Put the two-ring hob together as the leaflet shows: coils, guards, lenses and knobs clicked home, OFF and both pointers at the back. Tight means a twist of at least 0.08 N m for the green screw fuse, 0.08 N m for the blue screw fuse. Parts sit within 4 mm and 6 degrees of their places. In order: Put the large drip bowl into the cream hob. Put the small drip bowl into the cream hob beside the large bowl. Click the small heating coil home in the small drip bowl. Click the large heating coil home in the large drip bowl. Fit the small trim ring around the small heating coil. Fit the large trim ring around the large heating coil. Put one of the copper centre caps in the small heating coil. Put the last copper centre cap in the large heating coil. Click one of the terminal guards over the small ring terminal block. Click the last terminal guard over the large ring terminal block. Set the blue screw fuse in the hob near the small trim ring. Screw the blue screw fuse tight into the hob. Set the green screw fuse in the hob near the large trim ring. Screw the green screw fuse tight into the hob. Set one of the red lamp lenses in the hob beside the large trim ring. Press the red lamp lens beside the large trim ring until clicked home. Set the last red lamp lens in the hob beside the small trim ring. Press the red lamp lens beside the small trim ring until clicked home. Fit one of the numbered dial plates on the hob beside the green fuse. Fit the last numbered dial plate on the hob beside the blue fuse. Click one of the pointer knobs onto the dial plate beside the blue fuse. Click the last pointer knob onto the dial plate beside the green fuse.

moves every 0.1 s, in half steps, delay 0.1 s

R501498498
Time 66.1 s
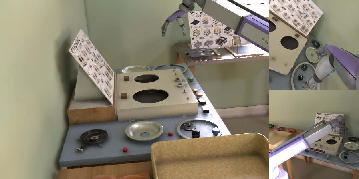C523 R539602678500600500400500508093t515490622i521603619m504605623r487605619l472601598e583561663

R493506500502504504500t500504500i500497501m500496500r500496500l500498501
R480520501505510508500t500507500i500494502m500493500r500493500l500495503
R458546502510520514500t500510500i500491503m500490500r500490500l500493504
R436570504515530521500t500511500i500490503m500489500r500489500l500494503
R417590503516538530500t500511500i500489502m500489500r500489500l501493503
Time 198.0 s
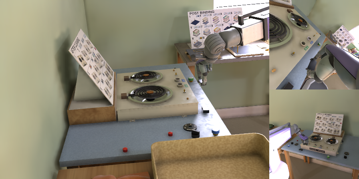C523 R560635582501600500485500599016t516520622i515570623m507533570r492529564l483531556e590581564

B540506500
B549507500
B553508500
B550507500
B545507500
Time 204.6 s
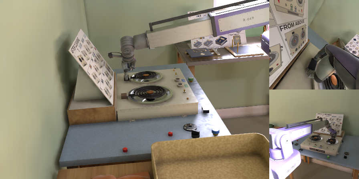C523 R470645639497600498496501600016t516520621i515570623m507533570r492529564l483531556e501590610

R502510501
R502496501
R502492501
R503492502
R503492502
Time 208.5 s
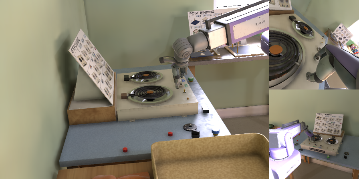C523 R534639585499600500500500600031t515513622i515582623m506536587r492531578l482532570e561584565

R598522415
R591528423499502497500
R576536435499502497500
R553536455
R528530475
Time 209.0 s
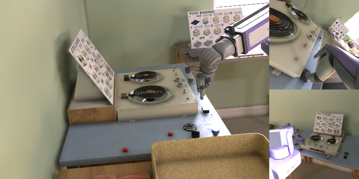C523 R557645565499600501502499600031t515513622i515582623m506536587r492531578l482532570e581588550

R511518490
hold
hold
R499500502
hold
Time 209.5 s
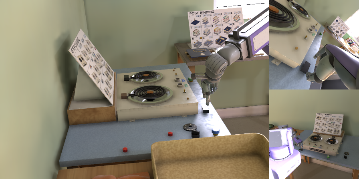C523 R561649562500600500502500600031t515513622i515582623m506536587r492531578l482532570e584592547

hold
hold
hold
R501500503
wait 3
R499514502500502500500
R497530501
R497542501
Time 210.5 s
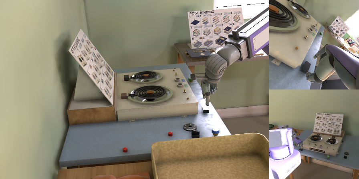C523 R560650562500600500502500600031t515513622i515582623m506536587r492531578l482532570e583593547

R498542499
R500534500
R500522500
hold
R501502503
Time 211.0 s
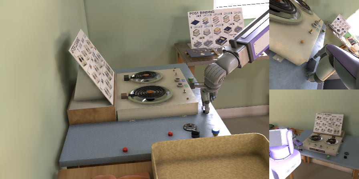C523 R560660561500600500503500600031t515513622i515582623m506536587r492531578l482532570e582600547

hold
Rt500504500i500495500
Rt500505500i500494500
Rt500505500i500494500
Ri500495500
Ri500495500
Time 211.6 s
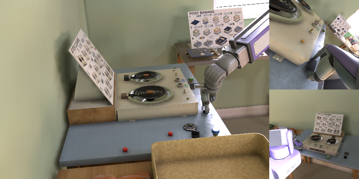C523 R560660561500600500503500600025t515517622i515577623m506536587r492531578l482532570e582601547

hold
Rt500501500i500496500
Rt500503500i500501500
Rt501507498i501492499m500500499
Rt502524493i503475494m500499496r500499496l501500497
Rt504538484i506459485m500498496l502499496
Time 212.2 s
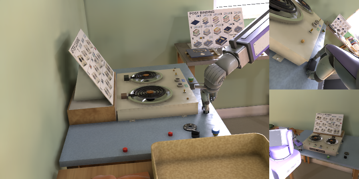C523 R560660561500600500503500600021t515518622i515573623m506536587r492531578l482532570e582601547

Rt504541482i506457482m500498496r500499496
Rt504541481i507456481m500498496r500499496l502500496
Rm500498496r500499496l501500496
Ri507455481m500499496r500499496l501499496
Rt506540482m500499496r500499496l501499496
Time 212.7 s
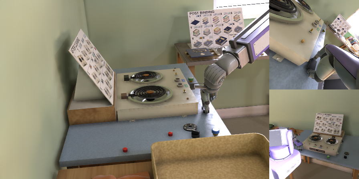C523 R560660561500600500503500600016t514522621i516572623m506533580r492530573l483531564e582601547

Rm500499496r500499496l501500496
Rm500499496r500499496l501500497
R502496501m500499496r500499496l500500498
R500488500m500499496r500500496l500500498
R499470502
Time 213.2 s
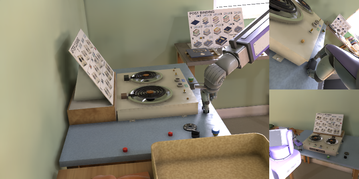C523 R560660561500600500503500600015t515522621i515572623m507532575r492528568l484530559e582601547

R501450503m500500497r500500497
R498426503
R492410505m500501498r500500497
R470414509498500499500
R448428514
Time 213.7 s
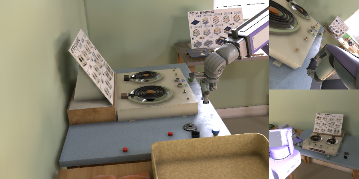C523 R559646562500600500503500600015t515522621i515572623m507532571r492528565l483531557e582589547

R420452520497498501500
R400468526497498501500
R389478528496496502500
R386482529496496502500
R386484529496496502500
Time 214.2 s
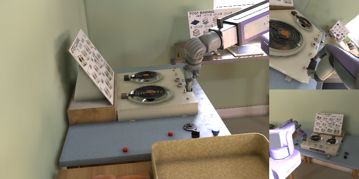C523 R539634566501600497502503600015t515522621i515572623m507532570r492528564l483531556e564579551

R384486528496498502500
R386488529496498502500
R386492529497496501500
R386496529496496502500
R386498529496496502500
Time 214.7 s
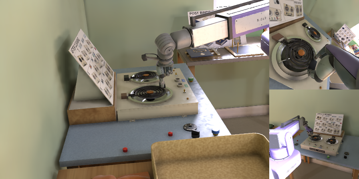C523 R510631572501600494499506600015t515522621i515572623m507532570r492528564l483531556e537576556

R388498530496498502500
R388500530496498502500t504540482
R389506528494496501500
R395512525
R418524521496498502500
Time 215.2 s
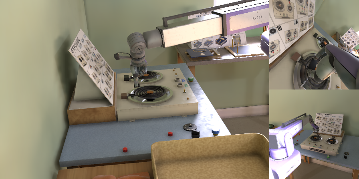C523 R482631579501600490497510599015t515522621i515572623m507532570r492528564l483531556e510576562

R444536516
R473538509499498502500
R491528503
R502514501
hold
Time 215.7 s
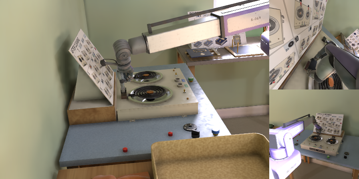C523 R469639581501599489495511599015t515522621i515572623m507532570r492528564l483531556e498583565

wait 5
R503496502
hold
hold
hold
R501502503501500503500
R501508503
R503508499501502503500
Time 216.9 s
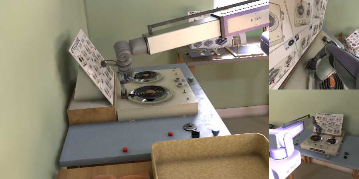C523 R469640582500599489495511599015t515522621i515572623m507532570r492528564l483531556e498584565

R502504497
R503502495504500500500
R502504497510500499500
R502506497516500501500
R501508498518500502500
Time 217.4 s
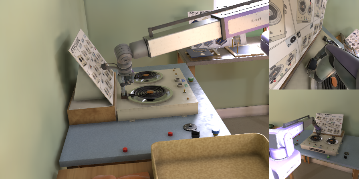C523 R469642581499600492496508600015t515522621i515572623m507532570r492528564l483531556e498586563

R503506499
R503504502504500500500
R502500504
hold
hold
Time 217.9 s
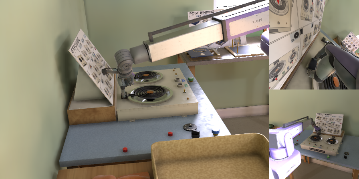C523 R469644581499600501496499600015t515522621i515572623m507532570r492528564l483531556e499590559

R502504501
R502508501
R502510501t504539482i508454480
R502514501
R502518501
R502520501
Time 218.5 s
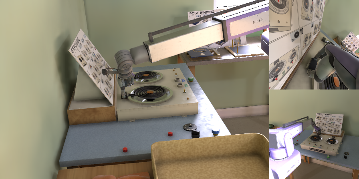C523 R469644581498600501496499600015t515522621i515572623m507532570r492528564l483531556e498590559

R501522503t505540481i507455481
R501526503499498497500
hold
hold
hold
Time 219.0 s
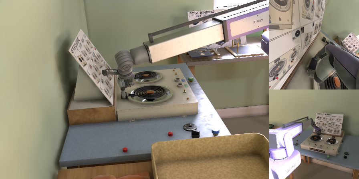C523 R469645581499600501495499600015t515522621i515572623m507532570r492528564l483531556e498591559

R501510503
R501496503
R501492503
R501492503
hold
hold
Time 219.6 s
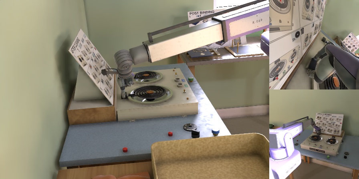C523 R469644581500600501495499600015t515522621i516572623m507532570r492528564l483531556e498590559

Rt502522493i503476494r500500499
Rt500501500i501500500r500500501
Rt500499500i500501500r499500500
R502494501i500501500r500500499
R502494501t500500499r500500499
R503492502i500501500
R503484502t500496499i500505500m500500501r500500501l500500501
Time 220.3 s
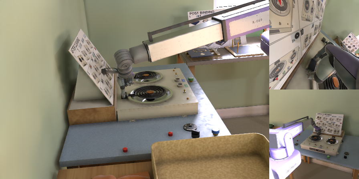C523 R468644581499600501495499600019t515519621i516574623m507532570r492528565l483531557e498589559

R503474502t501493500i500509500m500501508r499501506l500499505
R502464501t500495501i499507500m500501511l500500508
R502462501t500499501i499503500m500502511r499502510l500500506
R502472501i500499500m500503509l499502509
Rt500502501i500498500m500501503r500502505
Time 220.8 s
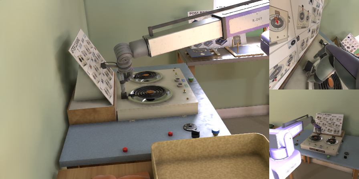C523 R469637581499600501495499600029t515514621i515582623m507534581r492530573l483530563e498584559

Rm500501503r500501503l500502506
Rm499501503
Rl500501502
B496502500
Rm500501501 B486507500
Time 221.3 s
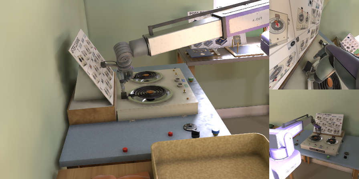C523 R469636581500600501495499600028t515515622i515580623m506536586r492531578l482532570e498583559

B472513500
B460519500
B452523500
B450525500
B452524500
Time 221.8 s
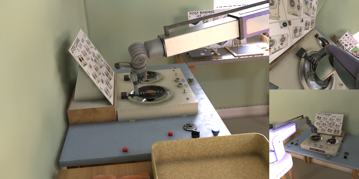C523 R486636570499600501495499600028t515515622i515580623m506536587r492531578l482532570e514583550

B460519500
B472513500
B487506500
hold
hold
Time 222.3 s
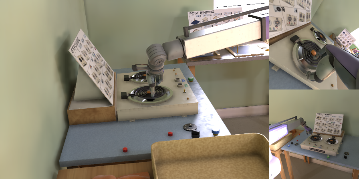C523 R501636562499600501495499600028t515515622i515580623m506536587r492531578l482532570e530583540

hold
hold
hold
hold
R513500492500488500500i500499500
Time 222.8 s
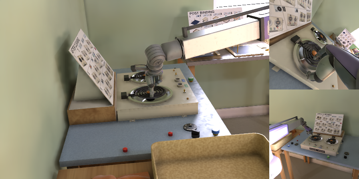C523 R500636562499600501495499600028t515515622i515580623m506536587r492531578l482532570e530583540

R527500480500474500500t500504500i500496500
R550504459500452500500t500505499i500494500l501500500
R569506445500434500500t502519496i502480498m500499497r500499497l501499498
R581508433500420500500t500499500i500499500m500501500r499500500l501500500
R586508430500416500500t500501500i500497500m500500501
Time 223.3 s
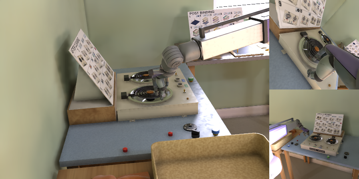C523 R511638553500600501459499591012t516525621i516568623m506536586r492531577l482532569e546584537

R586508430498416499500t499492502i499509501r500501501
R588510426498412499500m500500501
R586508427497414501500l500500501
R584510428497414501500t500499500
R586510430498414499500
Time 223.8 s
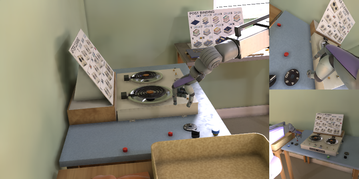C523 R532640535500600501408499539022t515519622i515576623m506536587r492532578l482532570e580585536

R587510428498412499500
R584510428498414499500
R581510431497418498500
R571516439497426498500
R555520452496442500500
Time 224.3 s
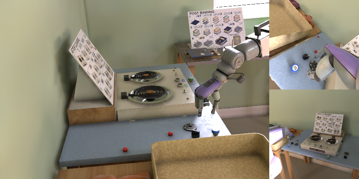C523 R554644517500600501406500466022t515519622i515576623m506536587r492532578l482532570e600587539

R535522472497464498500
R516520486497482498500
R505512496
hold
hold
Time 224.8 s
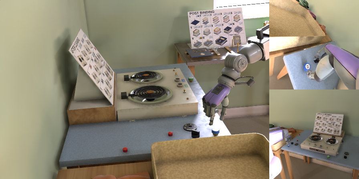C523 R560648511500600500416500445022t515519622i515576623m506536587r492532578l482532570e603591540

hold
hold
R499500502
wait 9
R502500501
R500514500
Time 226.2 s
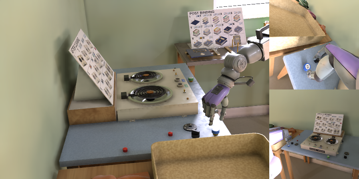C523 R560648511500600500416500446022t515519622i515576623m506536587r492532578l482532570e603591540

R500528500502500501500
R499538502
R499540502
R499534502
R502522501
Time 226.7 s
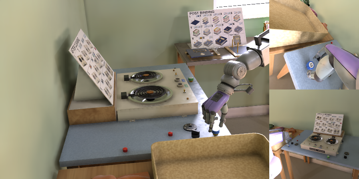C523 R559657511500600500416500446022t515519622i515576623m506536587r492532578l482532570e602597539

R502510501
hold
hold
Rt500504500i500489499
Rt500506500i500488499
hold
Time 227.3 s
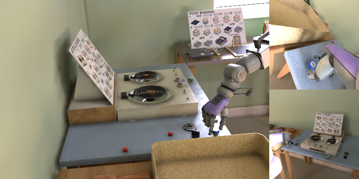C523 R559659511500600500416500446021t515520622i515574623m506536587r492532578l482532570e602600539

Rt500505500i500496500
Rt500502499i500501500
Rt501507498i501495499m500499498r500499497l501500499
Rt501512496i502488497m500498496r500499496l502499496
Rt501513496i502485497m500498496
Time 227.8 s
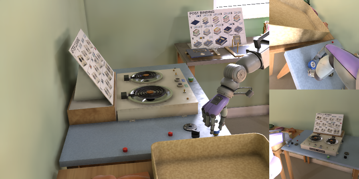C523 R559659511500600500416500446012t515524622i515567623m506536587r492532578l482532570e602600539

Rt501513496m500498496r500499496l502499496
Ri502486497m500498496r500499496l502499496
Rm500498496r500499496l501499496
Rm501499496r500499496l501499496
Rm501499496r500499496l501500497
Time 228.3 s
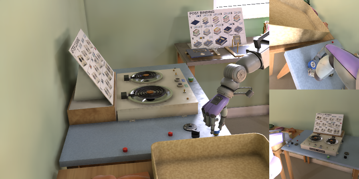C523 R559659511500600500416500446008t515526621i516564623m506533581r492530573l484530564e602600539

Rt501514496m500499496r500499496l501500497
Rm500499496r500499496
Rm500499496r500499496
R502496501m500499496r500499496l500501499
R502490504
R499478513500496500500m500500497r500500497l500501499
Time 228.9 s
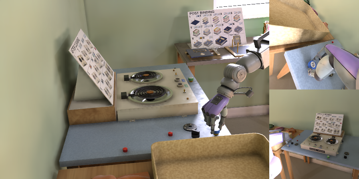C523 R559658511500600500416500446007t515526621i516564623m507531573r492528567l484530558e602600539

R495468530500490500500
R490462556500480500500
R487458580500472500500m500501498r500500497
R483456596500466500500
R480456604500464500500
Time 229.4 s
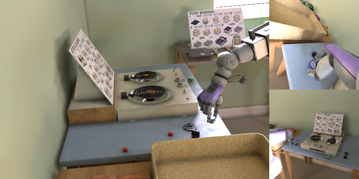C523 R557650523500600500425500434008t515526621i516564623m507532570r492528565l483531557e599593549

R479458606500462500500
R480458608501460498500
R480462611501460498500
R479468613501460498500
R479478613501460498500
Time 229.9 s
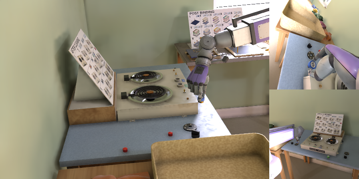C523 R551640550500600500451500413008t515526621i516564623m507532570r492528565l483531557e588585575

R478482615501458498500
R478486615501458498500
R480486616501458498500
R480488616501458498500
R478492615503458499500
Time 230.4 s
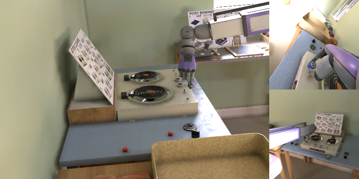C523 R546636578500600499485499401008t515526621i516564623m507532570r492528565l483531557e572582600

R478496615503458499500
R477496616501458498500t503513497r499501498
R478496615501460498500
R480498611503460499500
R482506598503464499500
